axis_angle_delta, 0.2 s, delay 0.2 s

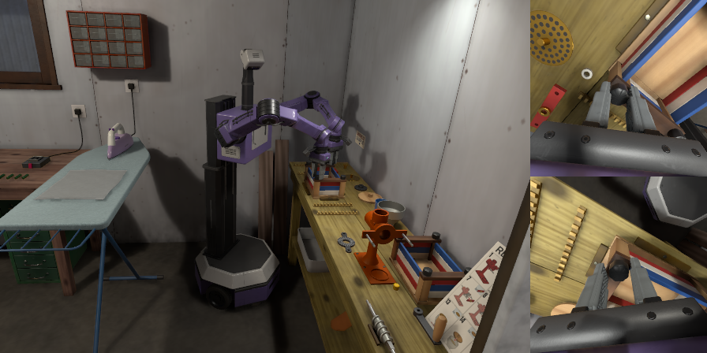R 474 -58 121, 1 0 -100, -93 36 -1, 33. L 485 186 119, 0 0 -100, -49 -87 0, 25. Base. Camera 873 -1642 760, -37 85 -38, 91 41 4

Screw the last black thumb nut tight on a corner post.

right position: 0.0 0.0 -0.1; rotation: 0.00 -0.01 1.00 58.3
left position: 0.0 -0.1 0.0; rotation: -0.51 0.29 0.81 0.2; gripper: 0.0
base: 0.0 0.0 0.0
